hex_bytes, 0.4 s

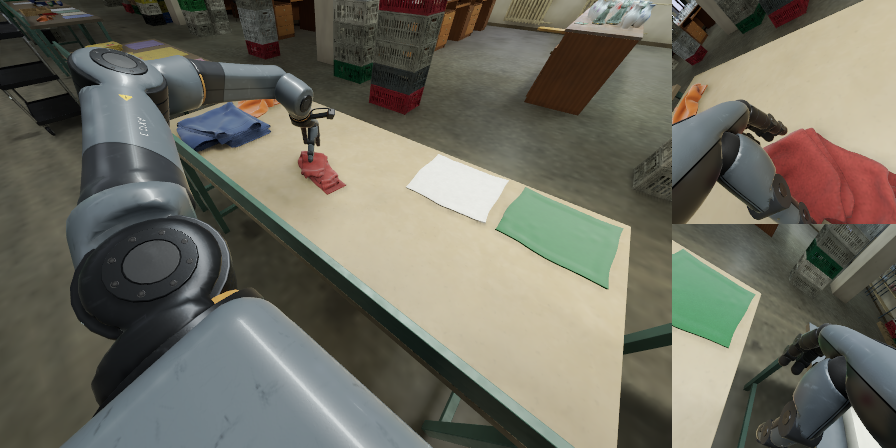R 583 312 75, 0 100 0, 84 0 54, 70, tips 17 4 123, 27 90 125, 6 90 124, -16 90 121. L -79 424 688, -1 100 -8, -6 -8 -99, 96, tips 17 13 122, 29 -102 125, 6 -107 124, -18 -107 121. Base. Head 38 50. Camera 1311, 0 77 64, 100 0 0

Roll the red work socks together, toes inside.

8008008008008008004558008008008008008008008008008008008007F28DF8048437F782C000800800800800800800800800800800800800800800800800800
